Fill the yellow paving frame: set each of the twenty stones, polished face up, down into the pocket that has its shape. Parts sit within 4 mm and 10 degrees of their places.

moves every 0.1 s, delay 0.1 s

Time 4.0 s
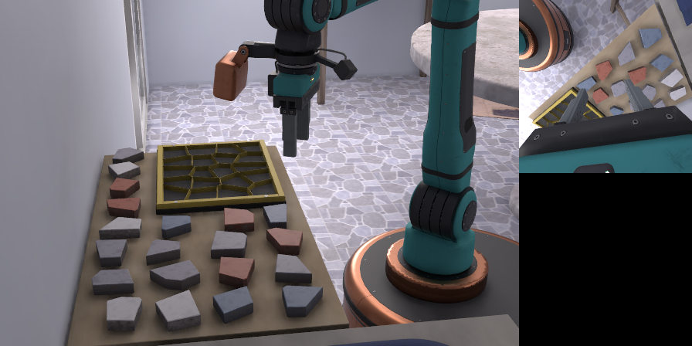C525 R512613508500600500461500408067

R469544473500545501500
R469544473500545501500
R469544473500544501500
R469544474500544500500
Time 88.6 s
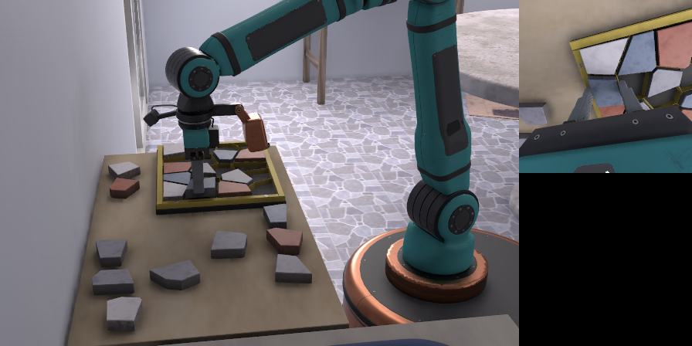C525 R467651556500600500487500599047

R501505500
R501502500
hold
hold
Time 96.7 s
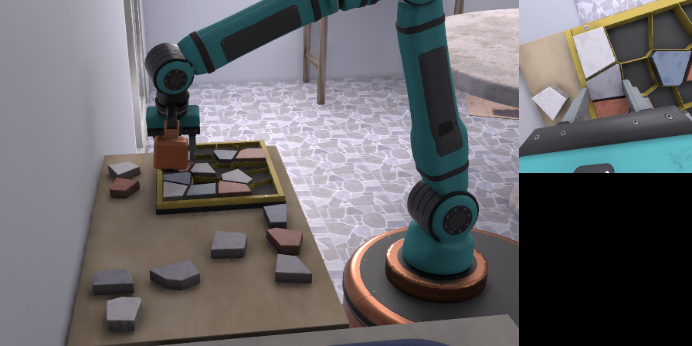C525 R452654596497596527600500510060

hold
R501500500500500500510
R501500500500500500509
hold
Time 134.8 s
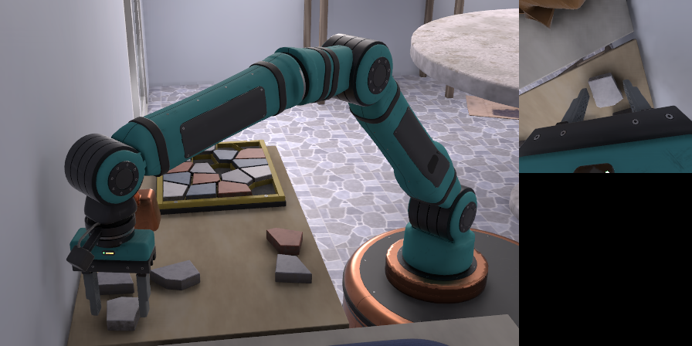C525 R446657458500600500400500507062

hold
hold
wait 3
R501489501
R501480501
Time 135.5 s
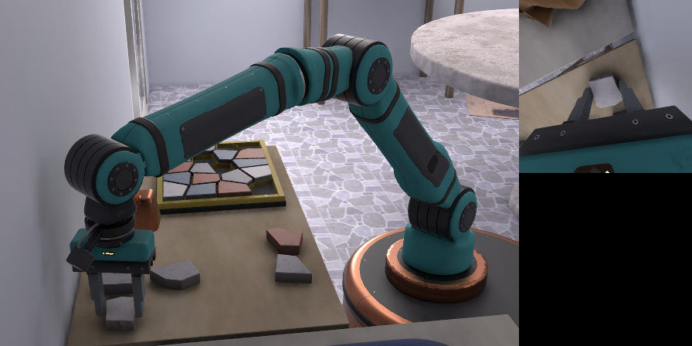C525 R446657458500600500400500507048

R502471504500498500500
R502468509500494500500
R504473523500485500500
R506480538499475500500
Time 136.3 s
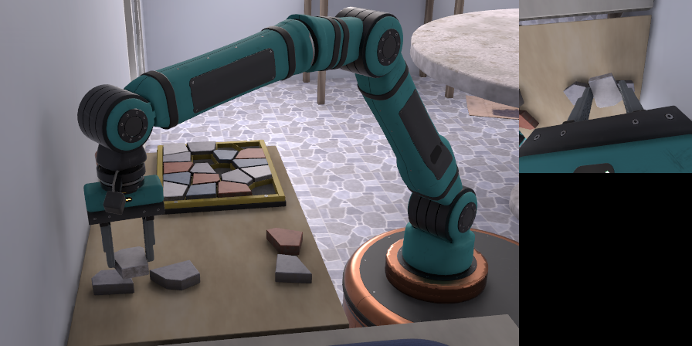C525 R449644476500600500407500464048

R513498573500452501500
R513498573501452500500
R513497574501452500500
R512498574500451500500
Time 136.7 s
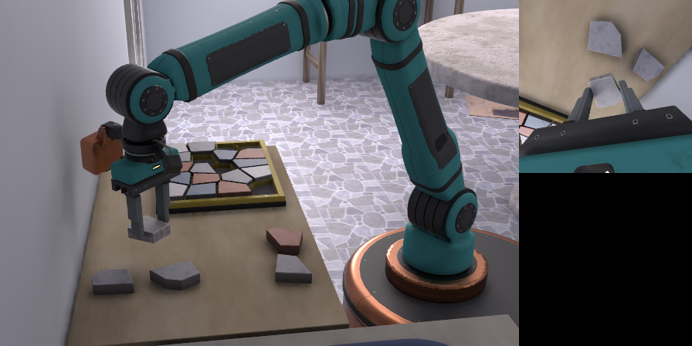C525 R453644503500600499445500416048

R513498573500451501500
R513498573500451501500
R513497573500452501500
R512497574500452500500
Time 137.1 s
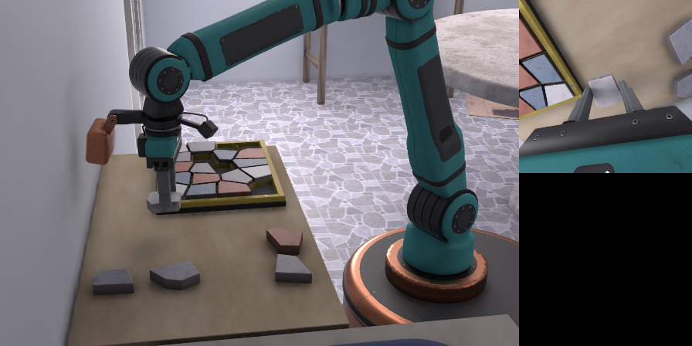C525 R457644531500600499505499400048

R512498573501452500500
R513498573501451500500
R513498573501451500500
R513498573500451500500
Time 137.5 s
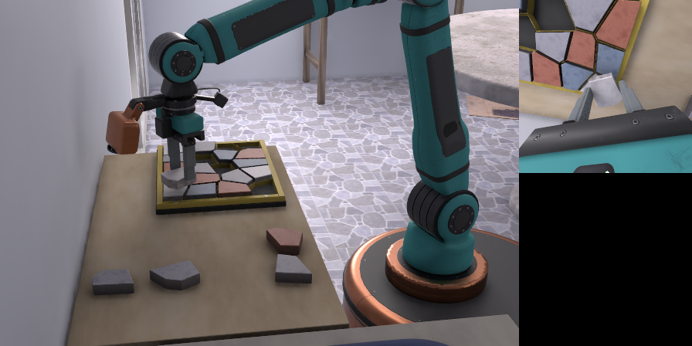C525 R460644555500600500556500417048

R512499573500452500500
R512499571500453500500
R511500563500458500500
R509501552501466500500
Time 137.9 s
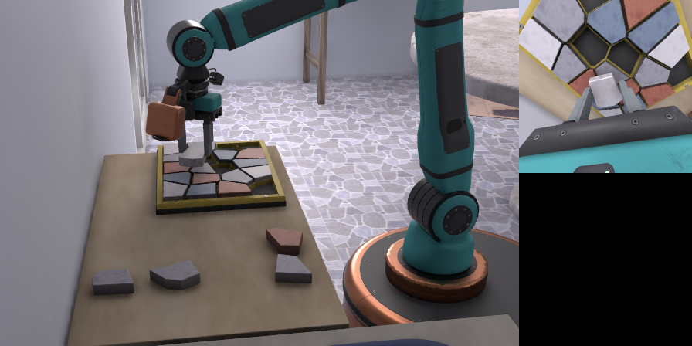C525 R465644585500600499596500474048

R506504535501477500500
R503505520501487500500
R502506508
R501505502500498500500
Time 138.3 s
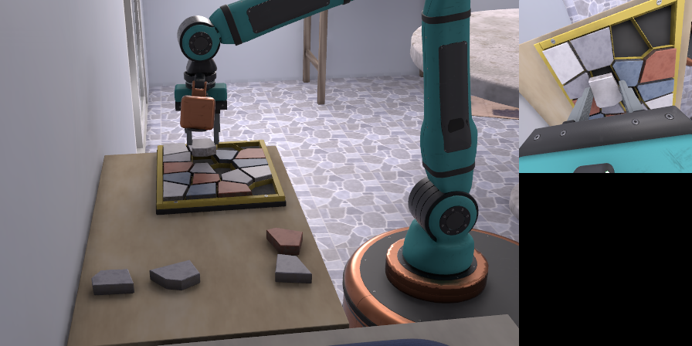C525 R467646600500600500600500508048

R501503500
hold
hold
hold
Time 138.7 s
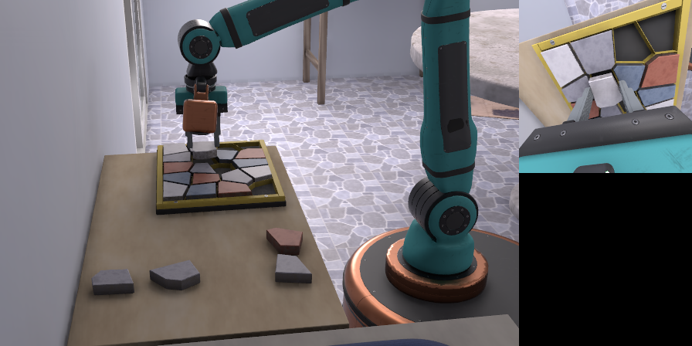C525 R467648601500600500600500510048

hold
hold
hold
R501499499
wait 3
R501502501
R500507501
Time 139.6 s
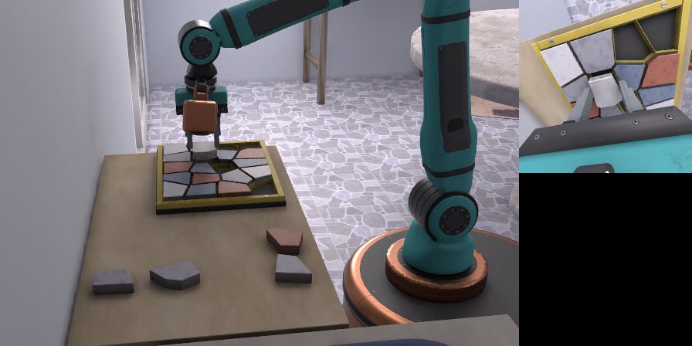C525 R467648600500600500600500510048

R500510501
R501509500
R501506500
R501504500
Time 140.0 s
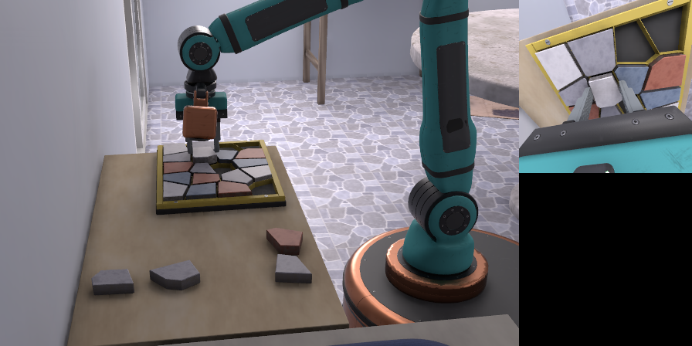C525 R467651600500600500600500509048

hold
hold
hold
R501499500500500500510
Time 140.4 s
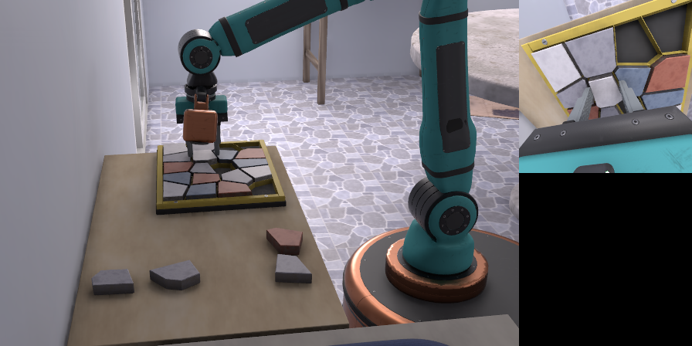C525 R467653600500600500600500509048

R501499500500500500509
hold
hold
R501498501
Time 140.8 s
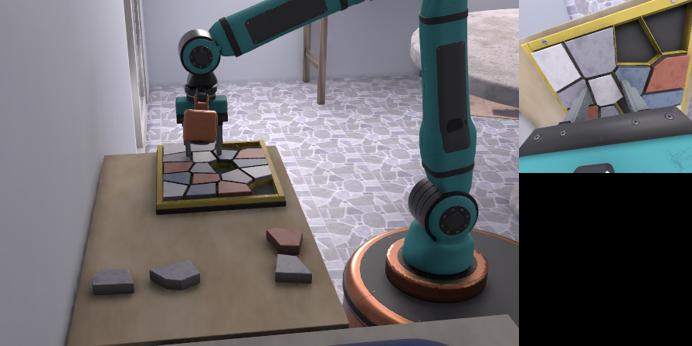C525 R467653600500600500600500510057

R501495501
R501492500
R500489497
R498488491
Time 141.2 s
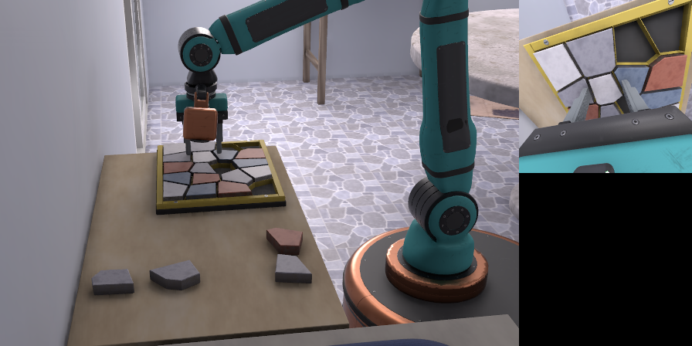C525 R467651600500600500600500509057

R494490477500499500500
R491493462500498500524
R487496446500497500500
R484497435500496500500
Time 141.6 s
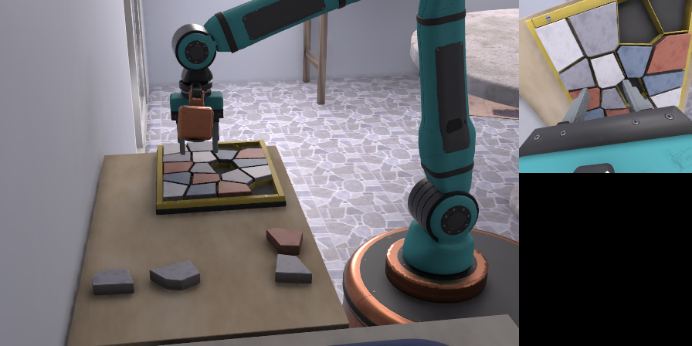C525 R464648590500600500599500511071

R482498428500496500500
R481499426499496500500
R481499426499496501500
R482499426499496501500
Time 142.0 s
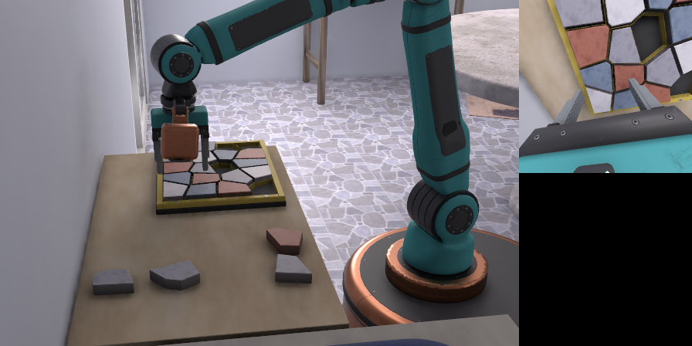C525 R458648564500600500599499516081

R482499426499496500500
R482499426499496500500
R481499426499496500500
R481499426499495500500
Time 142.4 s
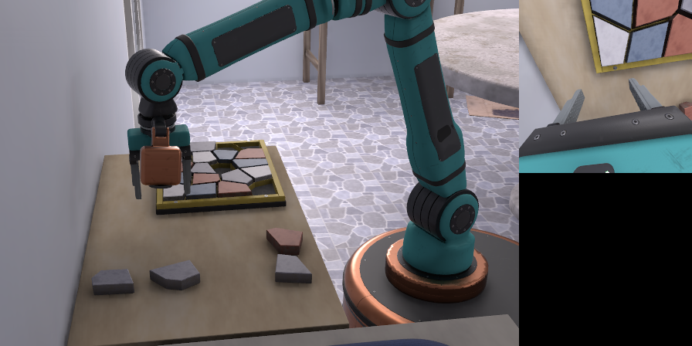C525 R451648536500600500598500521081

R481499426499496500500
R481499426499496500500
R482499427500496501500
R482499429500496501500
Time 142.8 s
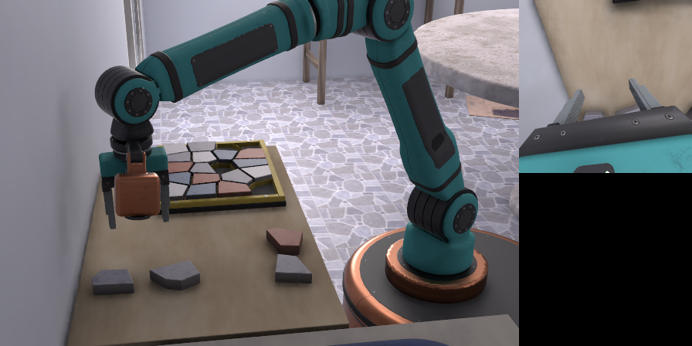C525 R445648511501600500597499525081

R484501437499496500500
R487503448499497500500
R492505467
R496507481
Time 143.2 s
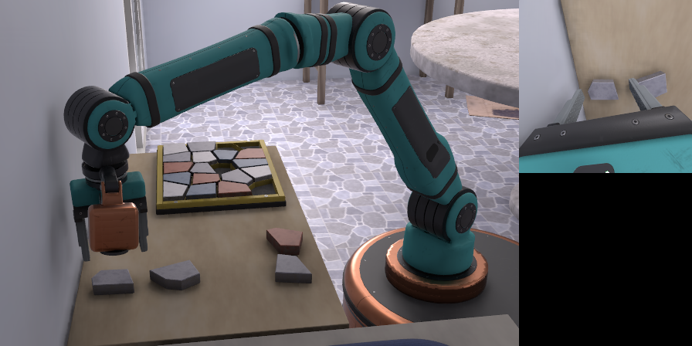C525 R439649485500600501595499530081

R499507494
R500507499
hold
R501501501
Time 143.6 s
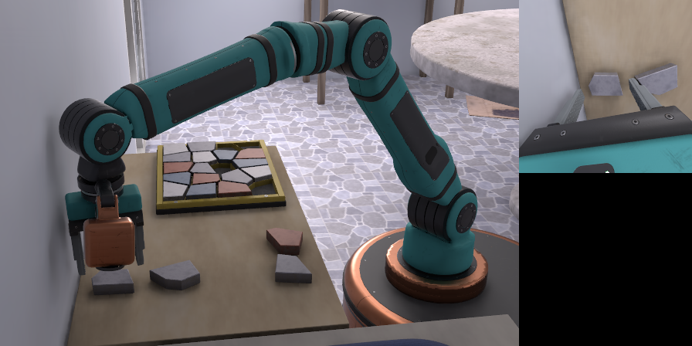C525 R438652482500600500595500531081

hold
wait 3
R500498502
hold
hold
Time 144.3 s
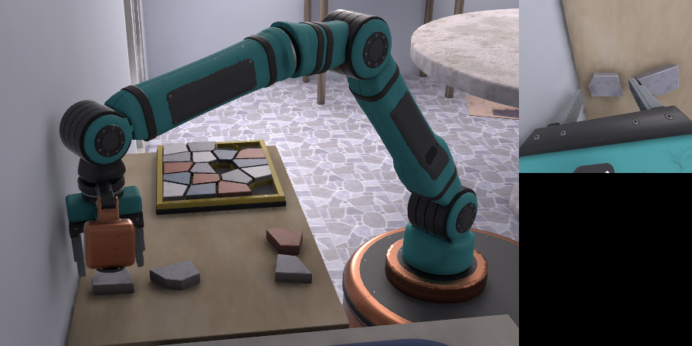C525 R438653482500600500595500531081

R501498501
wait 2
R501502501500499500500
R502507501
R501509501
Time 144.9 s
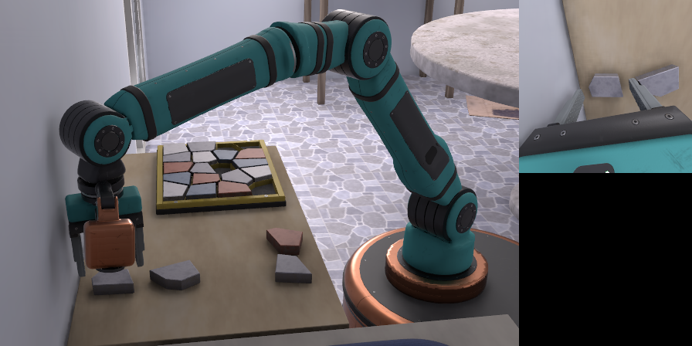C525 R438653482500600500595500531081

R501508501
R501504501
R501502501
hold
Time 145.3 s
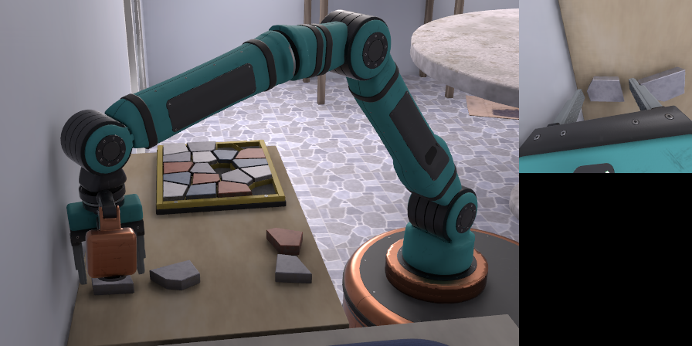C525 R438657482500600500595500531081

hold
R501498500500500500476
hold
hold
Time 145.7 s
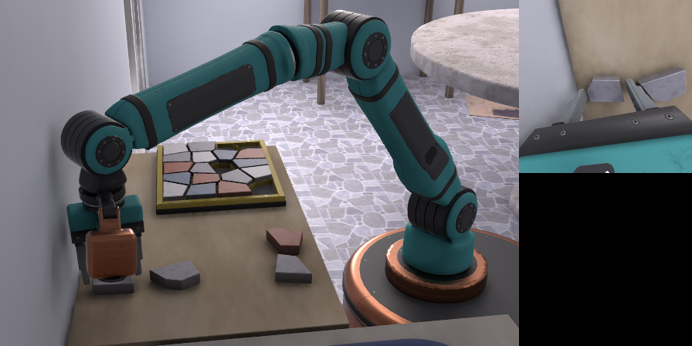C525 R438657482500600500595500531071

hold
hold
R501498501500500500496
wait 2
R501490501
R501480502
R502471504499501500500
R504468509499503500500
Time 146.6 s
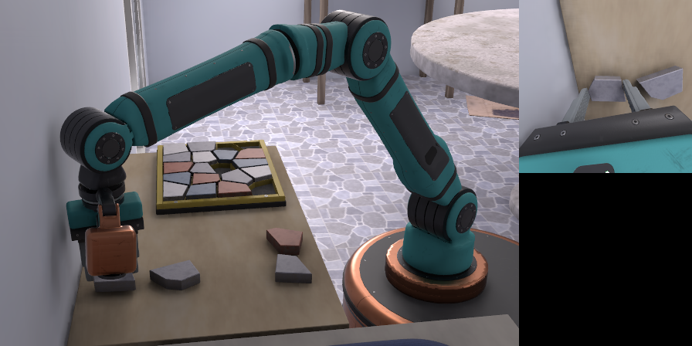C525 R438654482500600500595500531061

R509473521500507500500
R514479534500512500500
R521488549500517500500
R525492559500520500500
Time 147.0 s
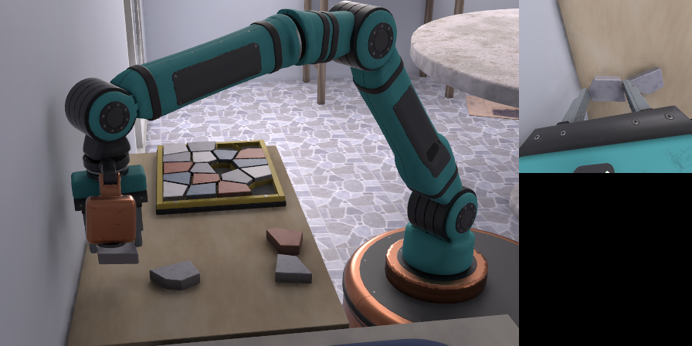C525 R441645489500600500597500524061

R527496565500521500500
R527498566500522500500
R528498566501523500500
R528498566501523500500
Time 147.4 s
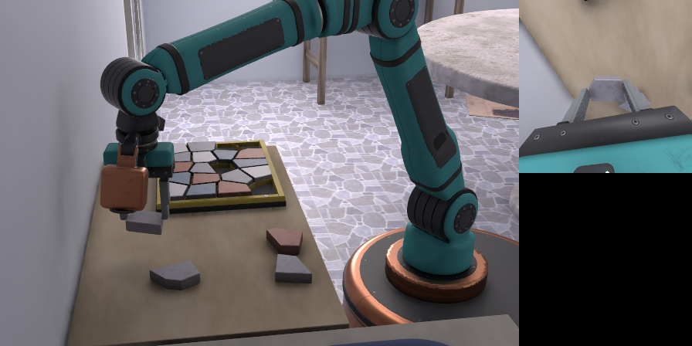C525 R450644512500600499600500497061

R528498566501522500500
R528498566500522500500
R528498566500522500500
R527497566500523500500
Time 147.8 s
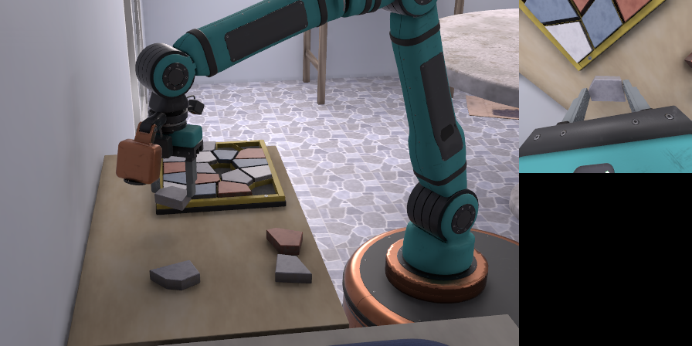C525 R459644536500600500595500468061

R527498566501523500500
R527498566501523500500
R528498566501522500500
R527498564500521500500
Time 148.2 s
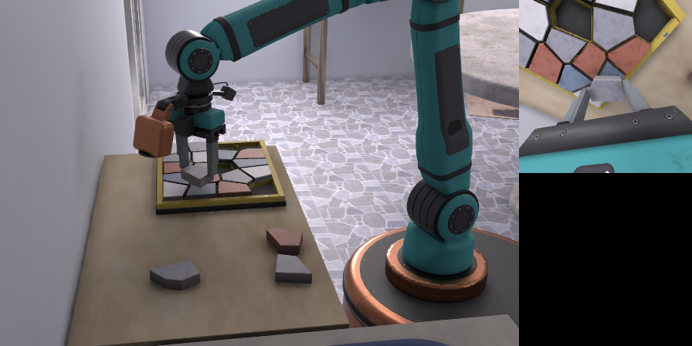C525 R469644561500600500581500441061

R524500557500519500500
R519502548501516500500
R513504532501511500500
R507505518501506500500
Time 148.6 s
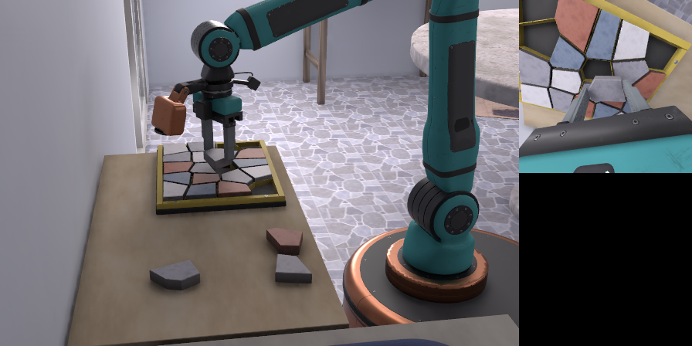C525 R477644580500600499565499424061

R503506507
R501505502
hold
hold
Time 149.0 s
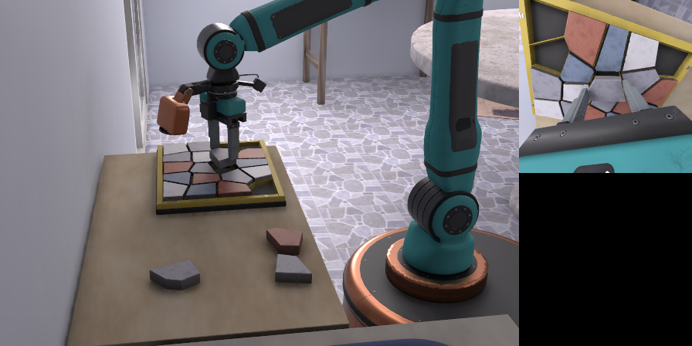C525 R479647587500600500559500419061

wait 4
R501499500
hold
hold
hold
R501503500
R501508500
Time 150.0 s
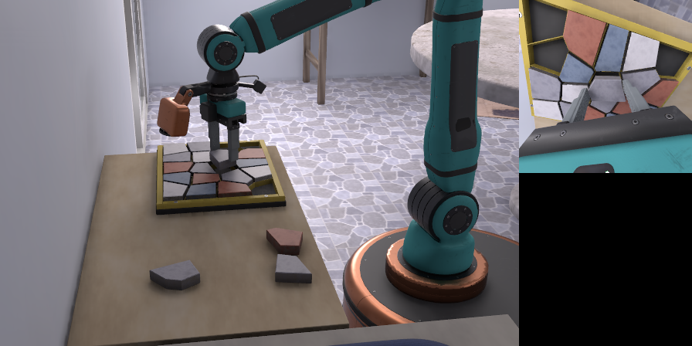C525 R479648587500600500559500419061

R501511500
R501510501
R500507501
R500504501
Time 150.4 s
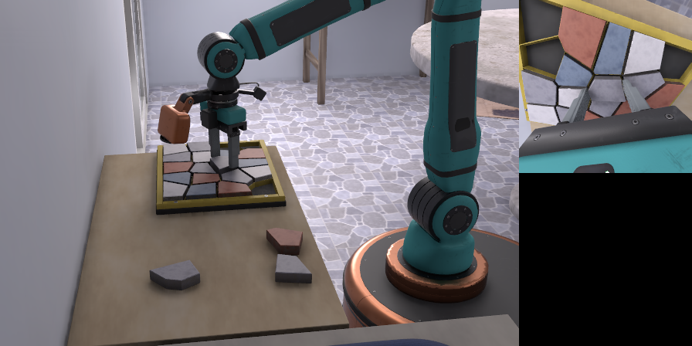C525 R479652587500600500559500419061

hold
R501500500
hold
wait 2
R501498501500500500510
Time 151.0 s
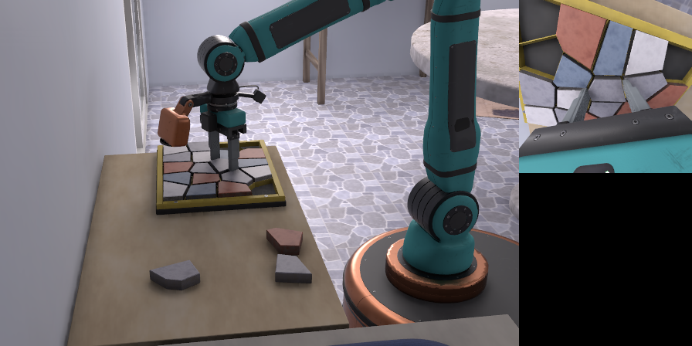C525 R479653587500600500559500419061

R501498501500500500509
hold
R501499500
hold
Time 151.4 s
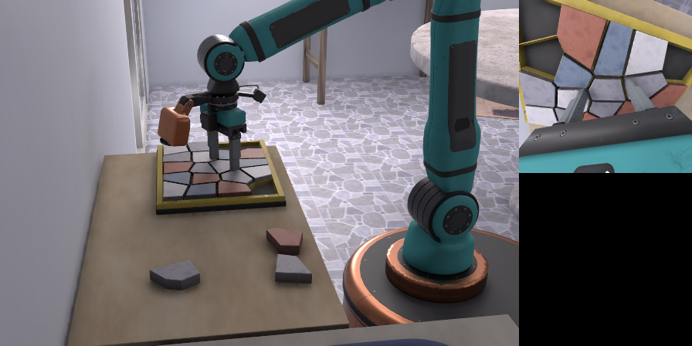C525 R479653587500600500559500419070

R501496500
R501492500
R500489497
R499488492
R497490478500501500500
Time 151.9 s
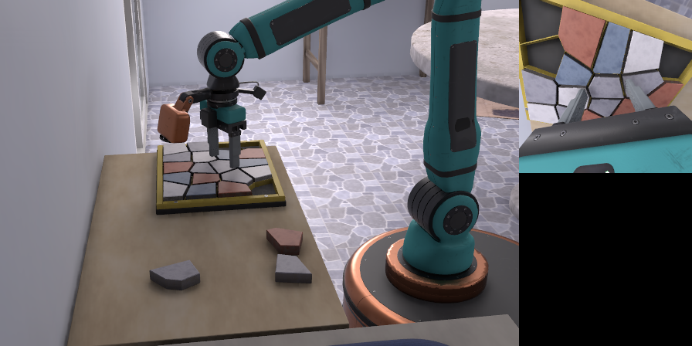C525 R479650586500600500559500419070

R495492463500502500497
R493495447500503500500
R491497436499503500500
R490499430499503500500
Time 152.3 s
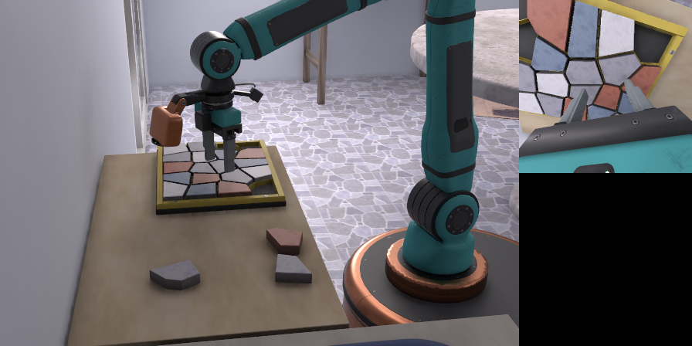C525 R477648574500600500557500418067

R490499428499504500500
R490499427500504501500
R490498427499504501500
R489499427499503500500
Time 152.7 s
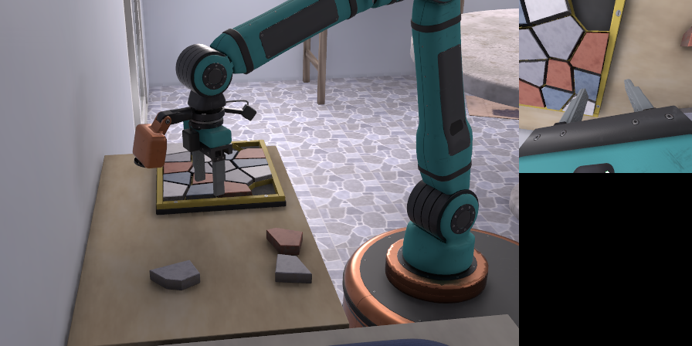C525 R473648544500600501553501415067

R489499428499503500500
R489499428499503500500
R490498428499504500500
R490499429499504500500
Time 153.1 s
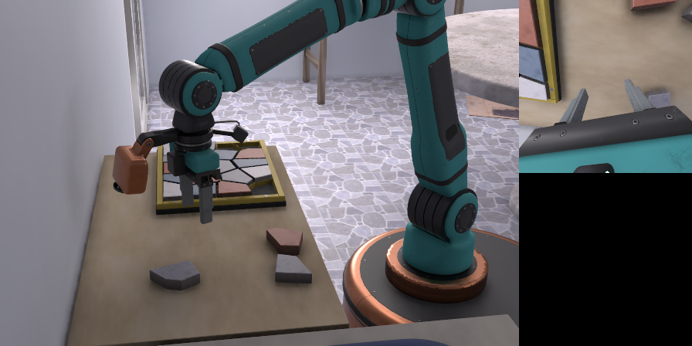C525 R469648517500600500550500413067

R490500431499504500500
R491501438
R493502449499502500500
R496505467
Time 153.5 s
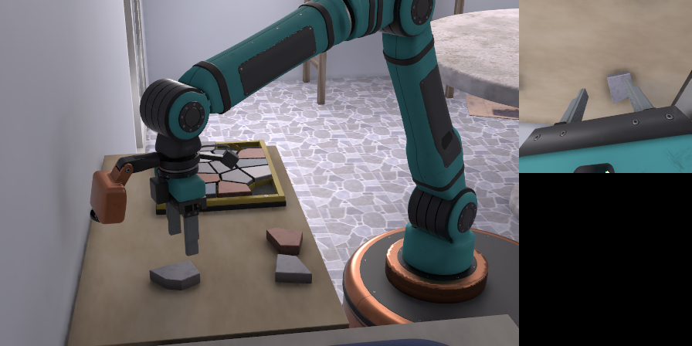C525 R466648494500600500546500411067

R498507482
R499508493500501500500
R500507498
R501504500
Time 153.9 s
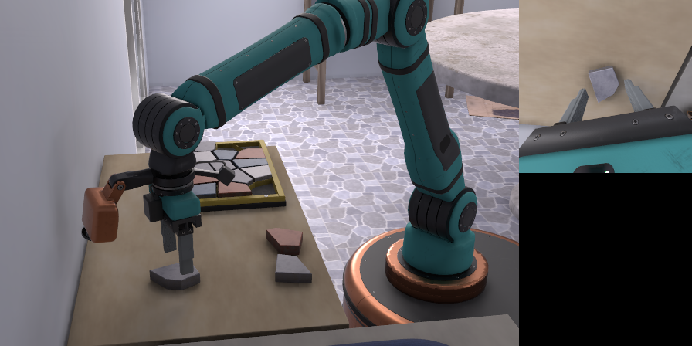C525 R465652485500600500544500410067

R501501501
hold
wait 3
R501498502
hold
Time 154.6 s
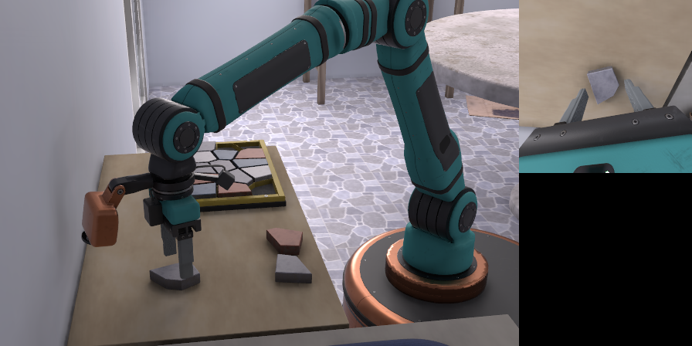C525 R465653484500600500544500410067

hold
R501498501
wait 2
R501503501
R501507501
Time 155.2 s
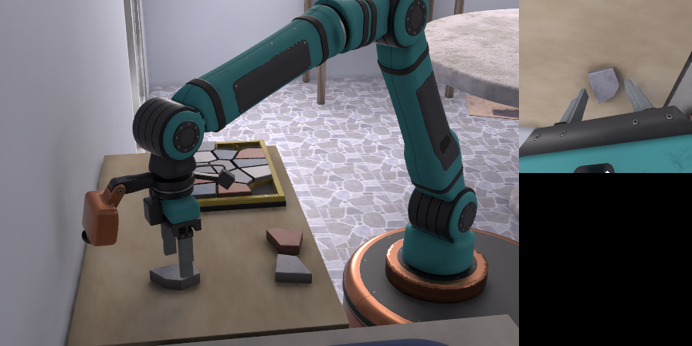C525 R465653485500600500544500410067

R501509501
R501508501
R501505501
hold
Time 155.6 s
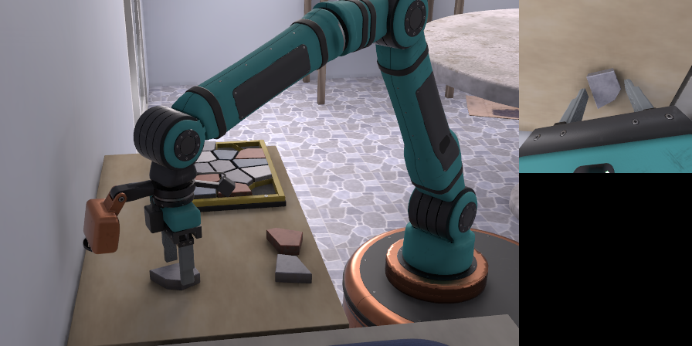C525 R465656485500600500544500410067

hold
R501498500500500501482
hold
hold
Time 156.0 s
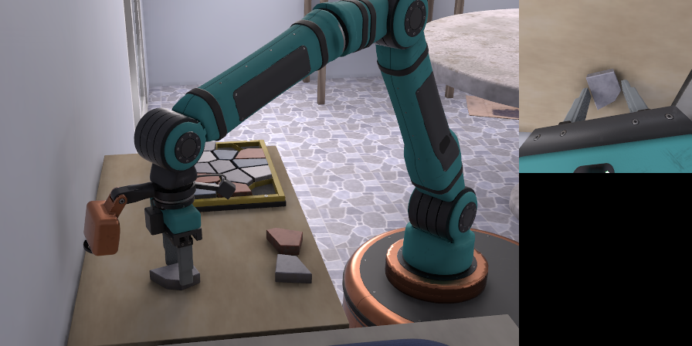C525 R465657485500600500544500410057

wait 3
R501490501
R501480502
R502471504499502500500
R504468508499505500500
